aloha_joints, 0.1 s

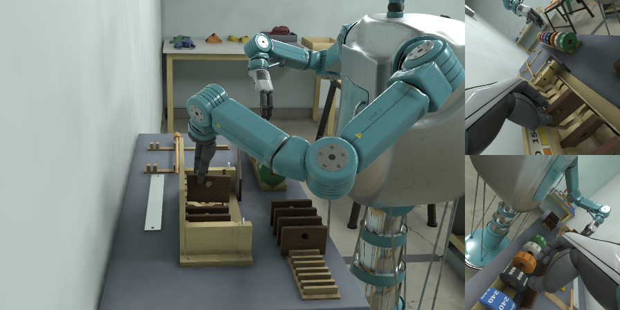R joints -8 65 18 120 105 -91 -65, 293 -343 174, 0 0 -100, -2 100 0, 40, tips 15 19 124, 24 74 125, 6 74 125. L joints 54 28 -44 90 76 -80 -49, 502 106 145, 13 0 -99, -2 100 0, 6, tips 14 -35 125, 24 -56 126, 6 -57 125. Torso joints 383. Base. Camera 531 1236 601, -8 -94 -34, -100 8 3
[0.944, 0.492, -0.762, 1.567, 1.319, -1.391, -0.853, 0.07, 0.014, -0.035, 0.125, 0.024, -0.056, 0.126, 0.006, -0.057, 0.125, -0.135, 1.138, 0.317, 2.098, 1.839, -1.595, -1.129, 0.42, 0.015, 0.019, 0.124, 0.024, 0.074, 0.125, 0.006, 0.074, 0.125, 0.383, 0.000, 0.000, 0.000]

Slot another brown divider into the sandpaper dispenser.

[0.951, 0.486, -0.764, 1.552, 1.318, -1.395, -0.847, 0.00, 0.016, -0.052, 0.120, 0.022, -0.045, 0.122, 0.006, -0.049, 0.121, -0.135, 1.138, 0.317, 2.097, 1.839, -1.595, -1.130, 0.42, 0.015, 0.020, 0.124, 0.024, 0.075, 0.125, 0.006, 0.075, 0.125, 0.383, 0.000, 0.000, 0.000]
